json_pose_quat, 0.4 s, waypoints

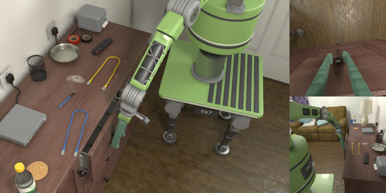R 403 660 64, 19 -2 -98, 13 99 0, 47. Camera 166 1529 1336, 10 -67 -74, -97 -22 7
{"arm": {"position": [0.403, 0.660, 0.064], "rotation": [0.095, 0.065, 0.993, -0.005], "gripper": 0.047}}

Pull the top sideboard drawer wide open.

{"arm": {"position": [0.403, 0.659, 0.064], "gripper": 0.007}}
